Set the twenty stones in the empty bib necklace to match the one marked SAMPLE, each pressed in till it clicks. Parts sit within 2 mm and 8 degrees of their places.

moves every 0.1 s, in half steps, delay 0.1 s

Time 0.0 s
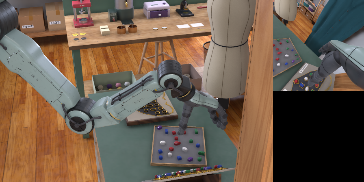C529 R548686520500600500593500538115t519487648i527625649m505626650r484626645e451674523

hold
Rm500498500
Ri497500500m500477498r500488501
Ri495500500m501448482r500451492
Ri493500499m502435455r502429465
Rm502452449r503439437
Rm502479463r503471444
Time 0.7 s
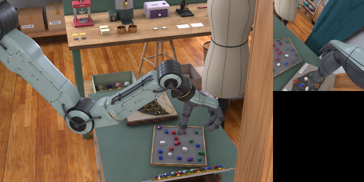C529 R548686520500600500593500538087t519487648i521623649m506564620r484564626e451674523

hold
Rm501498492r500500491
Ri499500500m500499494
R494518511t500503501i500497500
R487544527504502501500t500507501i500494500
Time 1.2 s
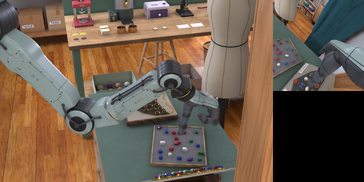C529 R548686521500600500593500538080t520487647i519620650m508552590r486548580e451674523

R478574543506506501500t500510501i500491500
R473594557506506501500t500511501i500491500
R468606564509506502500t500510500i500490500
R468606564509506502500t500511500i500489500
R469602559508506500500t500510500i500489500
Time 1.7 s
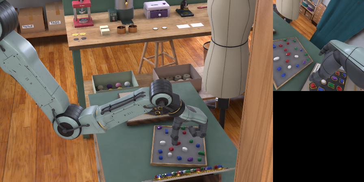C529 R541710535498600507594500533058t520502649i520606650m508552589r487548580e438684529

R472594555508506500500t500510500i500489500
R478574543506506501500t500510500i500489500
R484552532t500509500i500489500
R491530518502502500500t500509500i500489500
R497512505t500510500i501489500
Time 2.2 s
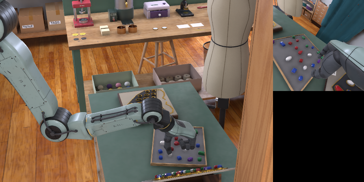C529 R535730547497599511596499529035t520517649i520589650m508552589r487548580e425691535

Rt500510500i500494500
Rt500510500i500496500
Rt500503499i500494499r500500499
Ri500499500
R502504502t500502500
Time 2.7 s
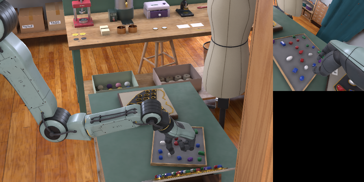C529 R534731547498599512596499529018t520529649i520579650m508552589r487548580e424691535

R506516501500502500500t500503500i500498500
R508524500500504500500t501516497i502484496m500500497r500500498
R506520499t500501500i500501500m500501500r500500501
R502516500t499500501i499505501m500500501r500500501
R500520500
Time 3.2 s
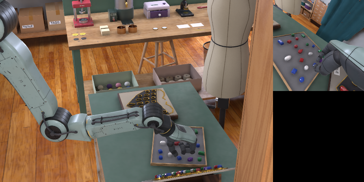C529 R536736547498599512596499527008t520536648i521573649m508553588r487548579e425691535

R498524500m500500501
R498520500i500501500
R500512500
hold
hold
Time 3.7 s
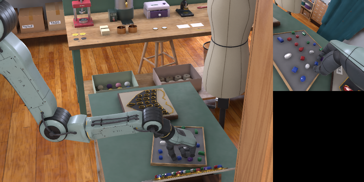C529 R536739547498599512596499527014t519533649i520580650m508553590r487548580e424691536

hold
R500504500t500500499
hold
hold
hold
Rt500501500
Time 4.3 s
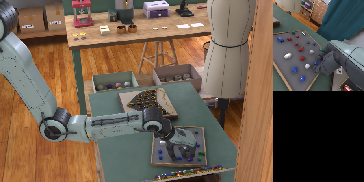C529 R536739547498599512596499527015t519532648i521579650m508553590r487548580e424691536

Ri500498500
Rt500504501i500494500
Rt500507501
Rt500510500i501494500
Rt500507500i501495500
Rt500503499i500498500
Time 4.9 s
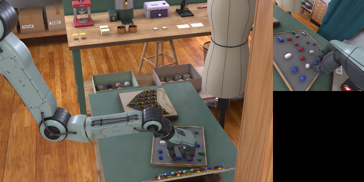C529 R536739547498599512596499527008t519536649i521574650m508553590r487548580e424691536

Rt500504499i500496499m500500498r500500498
Rt500505499i500496499m500500496r500500497
Rr500500496
R500500500m500500497
R500498500m500500498r500501498
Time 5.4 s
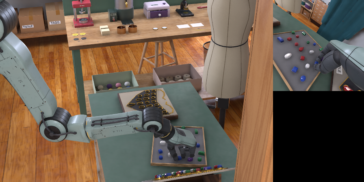C529 R536739547498599512596499527003t519539649i521570650m508553587r487549577e424691536

R502494502m500500498
R502490500
R500492500t500503499i500498499
Rm500500501
Rt500502499i500499499r500499501
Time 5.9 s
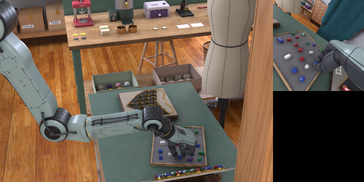C529 R536738547498599512596499527003t519540649i521570650m508553584r487549575e424691536

Rt501503499i501497499
R500498500
R500488500m500500499r500500499
R499478504500498500500
R495478527500488500500
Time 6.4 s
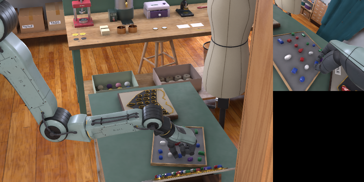C529 R536736547498599512596499527003t520540649i522570650m508553585r487549575e424691536

R493482555500474500500
R489490584500460500500
R485498605500450500500
R485500615502446500500
R485500617502446502500
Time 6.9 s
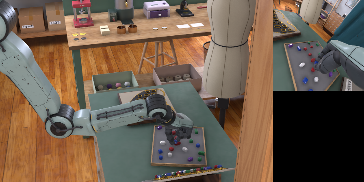C529 R533733568495599510582499558003t520540649i522570650m508553585r487549575e428690539

R483500618500446502500
R483498618500444500500
R483496616502444500500
R483494616502446502500
R483490616502448502500
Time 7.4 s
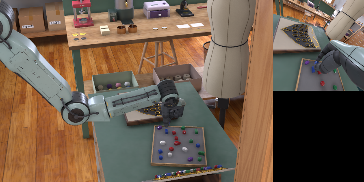C529 R528733600490599506542499591003t520540649i522570650m508553585r487549575e440683549

R483488616502448500500
R485492603502452500500
R486496591502458500500
R490496569502468500500
R492494551500476500500
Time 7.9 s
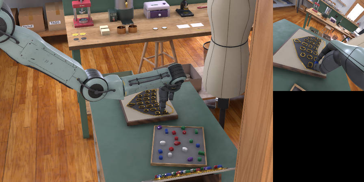C529 R523731628488599501498499600003t520540649i522570650m508553585r487549575e455668564

R495494527500488500500
R500496508502496500500
hold
hold
R502510498500502500500
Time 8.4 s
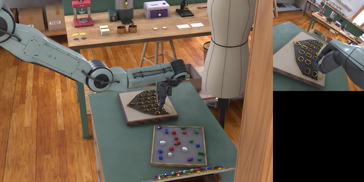C529 R522730633488599500489499599003t520540649i522570650m508553585r487549575e460661570

R502518498
R502516500
R500510500
R500506498
R500506498
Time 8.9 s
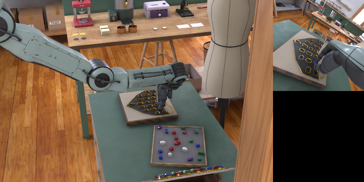C529 R523734633488599500490499600003t520540649i522570650m508553585r487549575e460661570

hold
hold
R500500500i500497500
hold
Ri500498500
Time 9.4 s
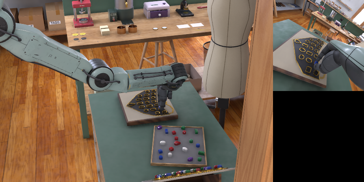C529 R523734633488599500490499600002t520541648i522571650m508553585r487549575e460660570

R500502500t500501500i500499499
Rt500499500i500500499
Ri500501499
R500498500t500498500i500501500
R500494500i500502500
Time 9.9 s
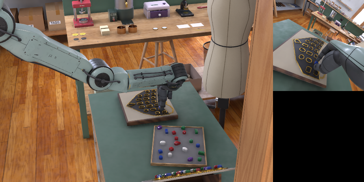C529 R523734633488599500490499600004t520540649i522572650m508553585r487549575e461660570

R500488500t500497500i500503500
R500480498t500496500i499505500m500500502r500500502
R500478498m500500503r500500503
R498482488492500489500i499503500r500500504
R499488478483498479500m500500502
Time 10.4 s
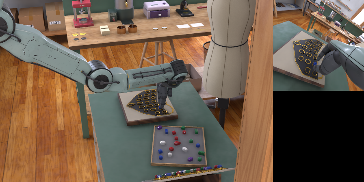C529 R523730632489599499490500600010t519535649i521577650m508553587r487549577e460662569

R495496476483498479500m500500502r500500502
R498504488491498488500
R499512496
R502516500498500500500
R502520500
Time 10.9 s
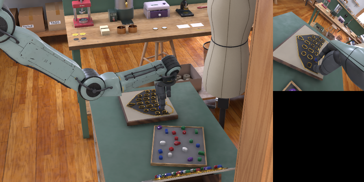C529 R523731628502600490490510599011t519535649i521577650m508553589r487549580e452669568

R500526500
R500530498i499503501
R501530496
Ri499506502
Ri498508503
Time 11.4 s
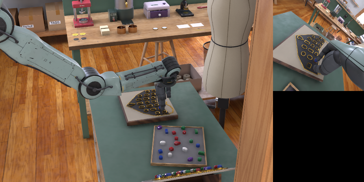C529 R523731629502600492489508599009t519535649i521573648m508553589r487549580e453668569

Ri498509503
R498524492t500501500i499506502
R501510494t500503500i499502501
R501494496t501509498i501496499m500499498r500500498
R502478498t500499500i500501500m500499500r500500499
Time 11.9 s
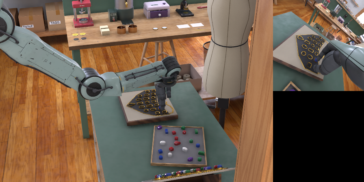C529 R523731628501600491490509599009t520537649i521576650m508553589r487549580e453669568

R504468491500506500500t500498500m500500501r500500501
R514476470502520502500i499504501
R529492445503534505500r500500501
R547502419506550507500
R556504405509560506500
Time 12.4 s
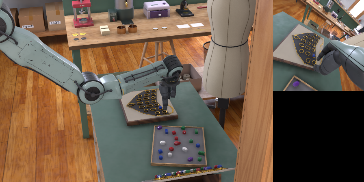C529 R528726620497600493509508599009t520536648i521577650m508553590r487549580e452671564

R555508401511562506500
R552512404511560506500
R544522415509554504500
R539528431506544501500
R527530452504530499500
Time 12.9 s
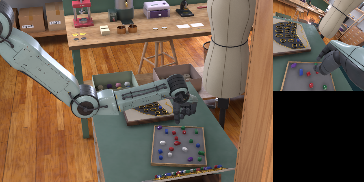C529 R542730595491599506560500580009t520536648i521577650m508553590r487549580e449677550

R516524470504518499500
R505512487502508498500
R500504498
hold
hold
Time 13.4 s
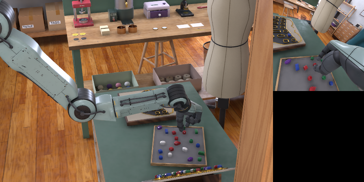C529 R545734589492599510569498572009t520536648i521577650m508553590r487549580e447679547

R500508502
R500516502
R500520500
R500520500
R500518500
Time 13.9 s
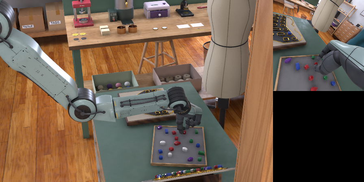C529 R545737589492599510569498573009t520536648i521577650m508553590r487549580e447678547

R500514500
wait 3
Rt499500501
Rt499502500i500497500
Rt500504500i501496500
Rt500505500i501496500
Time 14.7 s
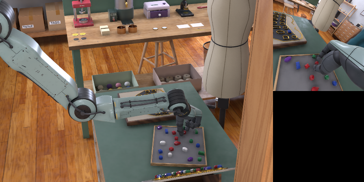C529 R545739589492599510569498573009t520537649i521576650m508553590r487549580e447678547

Rt500501500i500499500
Rt500503499i500498499m500500498r500500498
Rt500503499i500497499m500500496r500500497
Rr500500496
R500498500m500500497
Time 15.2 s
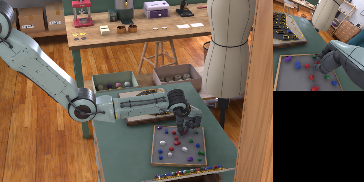C529 R545739589492599509569498573004t520540648i521572649m508553588r487549578e447678547

R500494500i500499500
R500492500m500500498r500501499
R500492500
hold
hold
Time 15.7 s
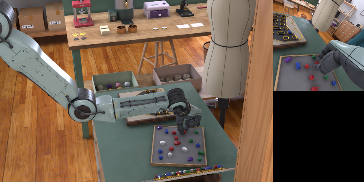C529 R545738589492599510569498573003t520540648i521572650m508553584r487549575e447679547

hold
R500488500
R499476504
R488476523
R475482548
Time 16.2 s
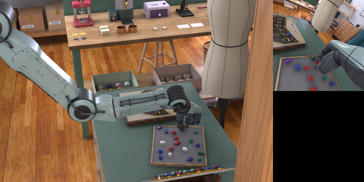C529 R545735590493599510569498573003t520540648i521572650m508553584r487549575e447679547

R462488573
R452492592
R447488599
R449480598500500502500
R449482598
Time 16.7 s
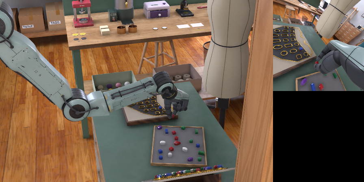C529 R532731613492599509569498573003t520540648i521572650m508553584r487549575e439683554

R450488596
R453496591
R457500580
R469506557
R481510537
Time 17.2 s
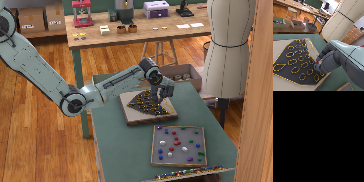C529 R520729637492599509569499573003t520540648i521572650m508553584r487549575e433684564

R491508516
hold
R500500500
hold
R500502500
R500508500
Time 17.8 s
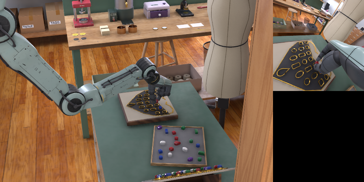C529 R518730640492599510569499573003t520540648i521572650m508553584r487549575e432684566

R502516500
R502514500
R500510500
R500508500
hold
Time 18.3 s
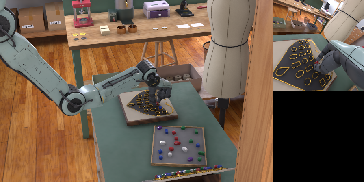C529 R518734640492599510569499573003t520540648i521572650m508553584r487549575e432684566

R500502500
hold
Ri500498500
hold
Rt500501500
R500502500i500499500
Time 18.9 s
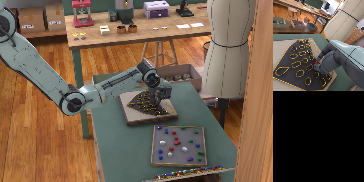C529 R518734640492599510569499573003t520540648i521572650m508553584r487549575e432684565

Rt500499500i500501500
hold
R500498500t500499500i500502500
R500492500t500499500
R500486500t500497500i499504500
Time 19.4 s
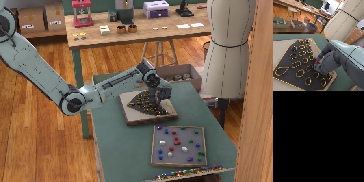C529 R518734640492599510569499573005t519539648i521573650m508553584r487549575e432684565

R500482500t500496500m500500502r500499502
R498478498496500499500m500500503r500499503
R487482488481498498500i500502500r500499504
R479488478467498497500m500500503
R484498483475500499500
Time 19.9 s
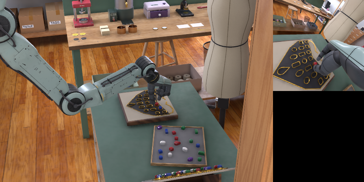C529 R517730639493600504568502573011t519535648i521577650m508553586r487548578e432683566

R495508495490500500500r500500501
R500518498m499500502
R502520500
R500524498
R497532496
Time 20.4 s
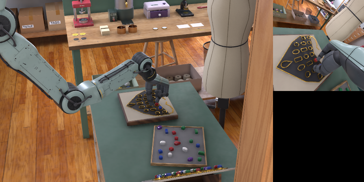C529 R516731637494600493568509572010t519535648i521576650m508553590r487548580e431683568

R497532495i499504501
R495530495
Ri498507502
Ri498508502
R494526493t500501500i499506502
R495512495t500503500i499503501m500500499
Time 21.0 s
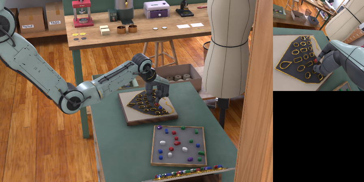C529 R516731637495600494568507573009t519535648i521573649m507553590r487548580e431683568

R497496495t501510498i501495499m500500497r500500498
R497482496t502517495i503485496m500499496r500500496
R503468495t500498501i500501501m500500501r500500501
R513474473500500502500t499492502r500500502
R528488447504500501500
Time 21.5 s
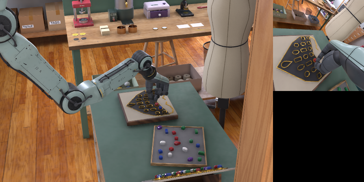C529 R516728636494600492568510572000t521547646i523566647m508552587r487548577e432683568

R543498422506500501500
R554500405506500501500
R557502398508500500500
R554500397508502500500
R554500397506502501500
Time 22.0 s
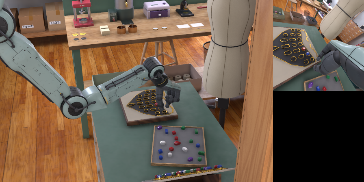C529 R528726615493600498568506573009t519536649i521576650m508553590r487548580e436683559

R557502398506500501500
R557506398508500500500
R555512401508502500500
R549520410506500501500
R541526422504500501500
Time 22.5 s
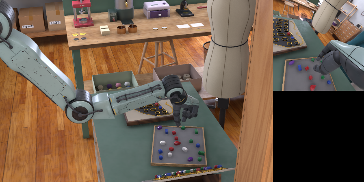C529 R543728587492600506569501573009t519536649i521576650m508553590r487548580e445680547

R529528445504502499500
R517524466
R507514484
hold
hold
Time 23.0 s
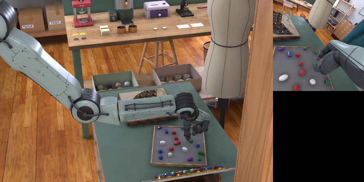C529 R550734574492599510569499572009t519536649i521576650m508553590r487548580e452675541

R500508502
R502518500
R502520500
R500520500
R498516500
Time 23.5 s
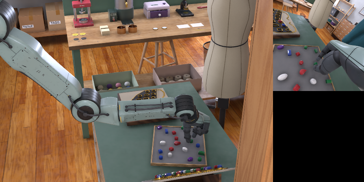C529 R550737574492599509569499572009t519536649i521576650m508553590r487548580e452675541

R498512500
R500506500
hold
hold
Rt500504500i500496500
Rt500506500i500495500
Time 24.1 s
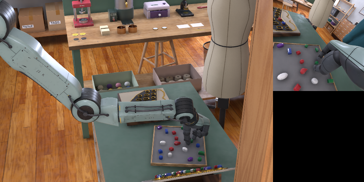C529 R550739574492599509569499572009t520536649i521576650m508553590r487548580e452675541

Rt500503500i500498500
Rt500504499i500496499m500499498r500500499
Rt500504499m500499496r500500497
R500498502i501496499
R500494500m500500497r500500497
